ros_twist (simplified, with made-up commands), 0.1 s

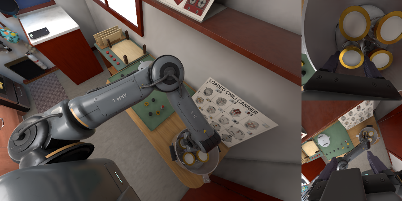R 450 -13 746, 16 11 -98, -31 -94 -16, 94. L 394 -64 105, 0 0 -100, -61 -79 0, 71. Base. Head 47 63. Camera 203 46 788, 31 33 -89, 73 -68 0

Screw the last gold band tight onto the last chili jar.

right_twist: {linear: {x: 0.000, y: 0.000, z: 0.000}, angular: {x: 0.00, y: 0.00, z: 0.00}}
right_gripper: {position: 0.094}
left_twist: {linear: {x: 0.010, y: 0.001, z: -0.004}, angular: {x: 0.00, y: -0.01, z: -2.00}}
left_gripper: {position: 0.061}
cmd_vel: {linear: {x: 0.000, y: 0.000}, angular: {z: 0.00}}
head: {pan: 0.00, tilt: 0.00}
